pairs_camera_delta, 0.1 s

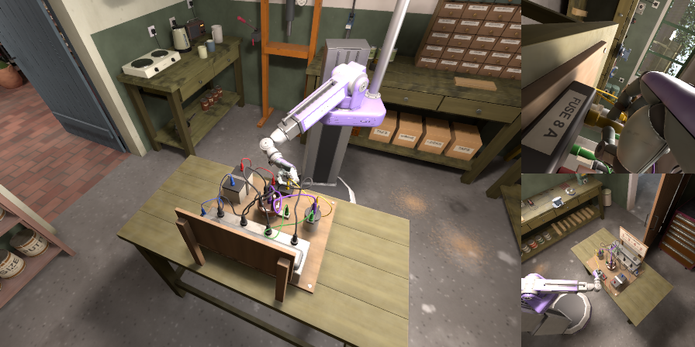R 125 60 1109, -10 92 -39, 99 5 -14, 0, tips 16 37 104, 19 58 103, 7 32 71, -8 30 64, -17 31 57. Base. Camera 1762, -2 -69 -72

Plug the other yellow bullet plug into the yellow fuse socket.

position x=+0 y=+6 z=+5 rotation rx=+0.0 ry=-0.1 rz=+0.1 thumb thumb_x=+4 thumb_y=+16 thumb_z=-10 index index_x=+3 index_y=-15 index_z=-9 middle middle_x=+0 middle_y=+0 middle_z=-1 ring ring_x=+0 ring_y=+0 ring_z=-1 little little_x=+1 little_y=+0 little_z=+1 | base forward=+0 left=+0 turn_left=+0.0
